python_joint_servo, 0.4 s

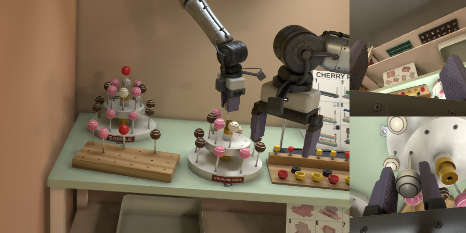R joints -15 68 -76 121 6 -51 112, 1 -330 191, -10 3 -99, 50 86 -3, 30. L joints 49 18 -58 80 49 -96 48, 561 100 366, 0 0 -100, 0 -100 0, 94. Torso joints 745. Base. Camera 1417 456 724, -77 -54 -34, -60 80 8
right.servo_j([-0.255, 1.190, -1.330, 2.105, 0.097, -0.886, 1.950])
right.gripper.move(0.030)
left.servo_j([0.852, 0.318, -1.018, 1.388, 0.852, -1.673, 0.836])
left.gripper.move(0.094)
torso.move(0.745)
base.move(0.000, 0.000, 0.000)

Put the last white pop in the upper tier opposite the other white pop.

right.servo_j([-0.249, 1.173, -1.328, 2.080, 0.106, -0.879, 1.940])
